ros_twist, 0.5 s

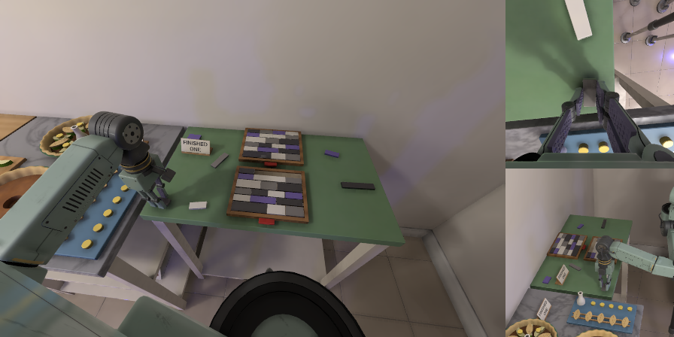R 426 400 828, 0 1 -100, -99 -14 0, 21. Base. Head 22 48. Camera 229 29 1314, 62 25 -74, 37 -93 0

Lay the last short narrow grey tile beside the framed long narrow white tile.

twist: {linear: {x: 0.102, y: -0.118, z: 0.059}, angular: {x: -0.02, y: 0.03, z: 0.05}}
gripper: {position: 0.016}
cmd_vel: {linear: {x: 0.000, y: 0.000}, angular: {z: 0.000}}
head: {pan: 0.00, tilt: 0.00}
